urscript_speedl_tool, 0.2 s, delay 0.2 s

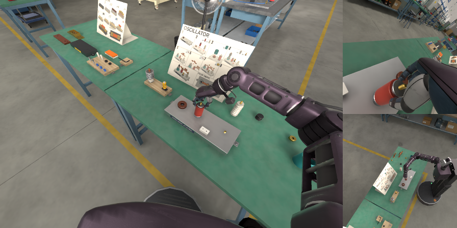R 133 451 379, 0 100 0, -95 0 32, 20, tips 9 17 104, 13 62 105, 5 38 52, -9 36 47, -18 35 43. Base. Head 11 54. Camera 1399, 0 81 59, 100 0 0

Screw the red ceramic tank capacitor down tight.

speedl(in_tool([-0.002, 0.000, -0.064, 0.00, 0.00, -0.05]), a=5)
rq_move(181)
set_thumb([-0.023, -0.080, 0.015])
set_index([-0.005, 0.077, 0.016])
set_middle([0.000, 0.000, 0.000])
set_ring([0.000, 0.000, 0.000])
set_little([0.000, 0.000, 0.000])
set_base([0.000, 0.000, 0.00])
set_head([0.00, 0.00])
